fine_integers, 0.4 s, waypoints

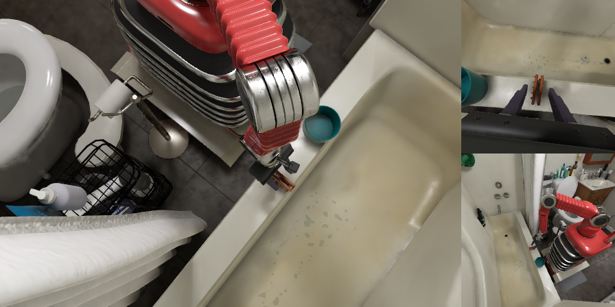R 470 -209 463, 41 -2 -91, -5 -100 0, 56. Camera 412 -389 1749, -8 11 -99, 78 63 0
47002,-20932,46334,30672,-773,6498,5607

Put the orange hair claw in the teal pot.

47995,-20975,44018,30652,-780,6523,5607
